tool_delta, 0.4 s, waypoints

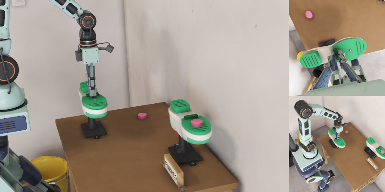R -237 671 1761, -1 100 0, 28 0 -96, 12. Camera 876, -2 37 93, 100 5 0

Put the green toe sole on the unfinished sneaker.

R500500505500500500488
